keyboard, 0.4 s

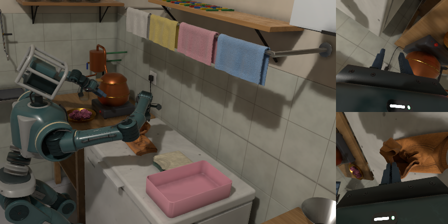R -93 808 1731, -13 90 42, 45 43 -78, 3. L -346 761 1998, 69 65 33, -65 33 69, 38. Base. Camera 927, 3 39 92, 100 -8 0

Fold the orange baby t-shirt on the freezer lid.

R> d19 f9 s38 i4 q1 j4 x3
